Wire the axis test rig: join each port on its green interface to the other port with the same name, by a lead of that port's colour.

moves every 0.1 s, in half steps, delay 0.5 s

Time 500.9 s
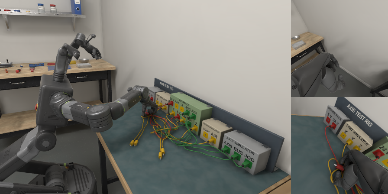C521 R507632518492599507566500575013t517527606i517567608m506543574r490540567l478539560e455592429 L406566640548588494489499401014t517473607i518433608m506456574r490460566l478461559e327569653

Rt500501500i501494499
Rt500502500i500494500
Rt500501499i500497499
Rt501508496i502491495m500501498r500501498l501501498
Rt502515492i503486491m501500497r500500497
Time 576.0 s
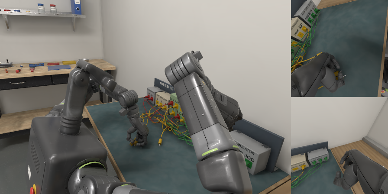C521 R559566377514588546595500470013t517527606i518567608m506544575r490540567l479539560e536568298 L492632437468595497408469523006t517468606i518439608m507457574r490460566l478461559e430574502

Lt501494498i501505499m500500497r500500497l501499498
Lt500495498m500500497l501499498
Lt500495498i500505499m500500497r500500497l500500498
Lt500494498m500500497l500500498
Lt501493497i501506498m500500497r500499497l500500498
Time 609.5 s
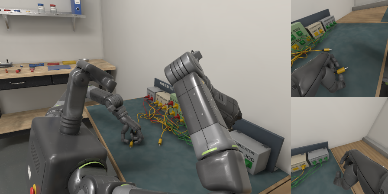C521 R558565377514588546595500470013t517527606i518567608m506544575r490540567l479539560e536567298 L488633440496593463401500511014t518473606i518433608m506456574r490460566l479461560e403587509

Li500504501
Li500504501
Li501504501
Lt500498501i501505500
Lt500497501i500505500
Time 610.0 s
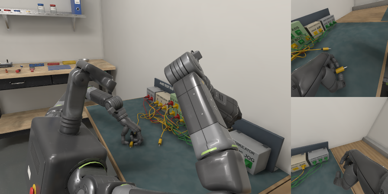C521 R558565377514588546595500470013t517527606i518567608m506544575r490540567l479539560e536567298 L488634440496593463401500511011t518472606i518435607m506456574r490460566l479461560e403588509

Lt500499500i500502499
Lt501493497i501507496m500500498r500499498l500500498
Lt501488494i502512493m500500497r500500497
Lt501486494i502513493m500500497l501500497
Lt501486493i503513493m500500497r500500497
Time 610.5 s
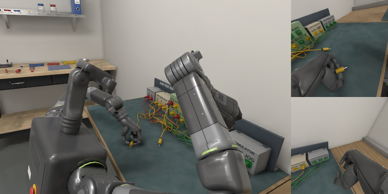C521 R558565377514588546595500470013t517527606i518567608m506544575r490540567l479539560e536567298 L488634440496593463401501511004t518468606i519440608m506456574r490460566l479461560e403588509

Li503513493m500500497r500500497l501499498
Lm500500497r500500497l500500498
Lm500500497r500500497l500500498
hold
Lm500500497r500499497l500499498
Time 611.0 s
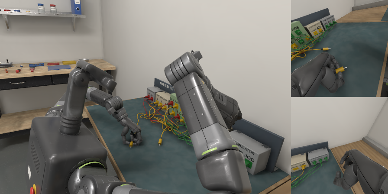C521 R558565377514588546595500470013t517527606i518567608m506544575r490540567l479539560e536567298 L488635440496593463401500511002t518466605i518442606m506456571r490460563l479461557e403588509

L497490500
L496468502m500500497r499499498l500499498
L499434504498486499500t501488495i502512494m500499498e488466493
L503402510500464500500t501493497i502508496m500499498r499499499l500499498e484446488
L510392520500444500500t500495498i501506497e487432480
L523398533500432500500i502507497r500498499
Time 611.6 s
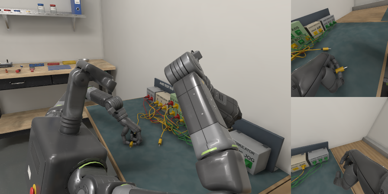C521 R558565377514588546595500470013t517527606i518567608m506544575r490540567l479539560e536567298 L488635440496593463401500511001t518465605i518442607m506456566r491459558l479460553e403588509

L537422547500424500500t501492497i502509496
L550442556500420500500t501491496i502511495
L553466559500422500500t501489494i501512493
L555480560500422500500t502487493i501513492e556444473
L555488560500422500500t503486493i503514492e566444467
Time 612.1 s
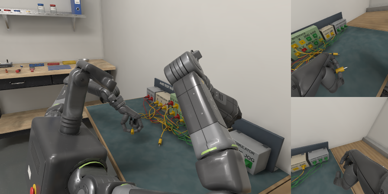C521 R558565377514588546595500470013t517527606i518567608m506544575r490540567l479539560e536567298 L490616442506593463401500485003t517466605i518441607m506455563r490458556l478458551e401579507

L556492558503422500500t502486493
L557498557502422501500
L562500558502420501500
L564504557500422500500e599472450
L566508556500422500500e603482445
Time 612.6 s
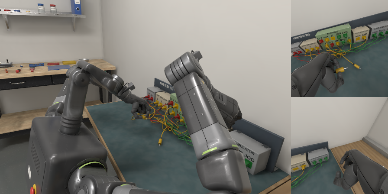C521 R558565377514588546595500470013t517527606i518567608m506544575r490540567l479539560e536567299 L503605457527593474431500428002t517466605i521442608m506455563r490457556l478458550e409565501

L573512559500422500500t502488493i502512493e611496441
L581518562500422500500t503487493i503513493e620516439
L585520563501428498500t502488494i502511494
L581522555501442498500t502487493i503513492
L569522545501460498500t502486493
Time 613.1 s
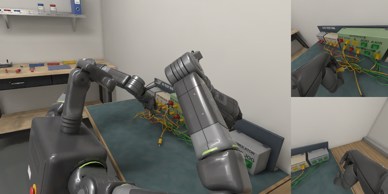C521 R559566377514588546595500470013t517527606i518567608m506544575r490540567l479539560e536567298 L517605470536593493483500402002t517466606i518442607m506455563r490457556l478458550e429555492

L553520533
L533512523
L514504511
Lt501490495i502510494
Lt500494498i501506497
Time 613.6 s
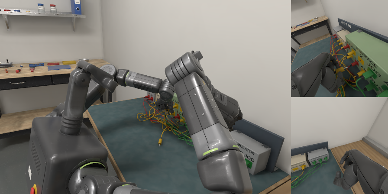C521 R559566377514588546595500470013t517527606i518567608m506544575r490540567l479539560e536567299 L539610486533593516546500411002t518466605i518442608m506455563r490457556l478458550e456559477

L497498500500500500500
hold
Lt501494497
hold
hold
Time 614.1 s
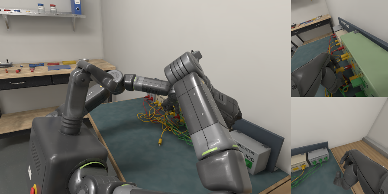C521 R558565377514588546595500470013t517527606i518567608m506544575r490540567l479539560e536567299 L545613490532593518550500413002t518466605i518442608m506455563r490457556l478458550e464565473

hold
hold
hold
hold
L496498502
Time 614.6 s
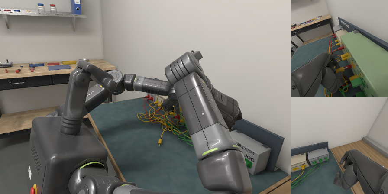C521 R559565377514588546595500470013t517527606i518567608m506544575r490540567l479539560e536567299 L545613490532593518550500413003t518466606i518442608m506455563r490457556l478458550e465565473

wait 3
L510498507499500502500
L519498515
L521500516499500502500
L514500511
L511496509
L511496506
hold
